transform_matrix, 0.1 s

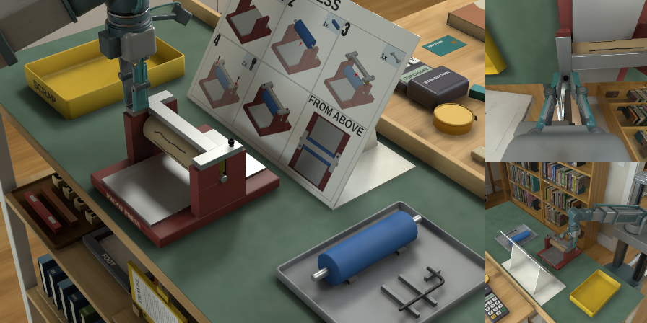R 616 -137 142, 0 0 -100, -1 -100 0, 16. Base. Camera 70 -1090 832, 50 62 -60, 78 -62 0
matrix: 1.000 -0.011 -0.001 0.616 -0.011 -1.000 0.002 -0.137 -0.001 -0.002 -1.000 0.142; gripper: 0.016
base: 0.000 0.000 0.000

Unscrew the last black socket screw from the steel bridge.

matrix: 1.000 -0.024 -0.001 0.616 -0.024 -1.000 0.002 -0.137 -0.001 -0.002 -1.000 0.142; gripper: 0.000
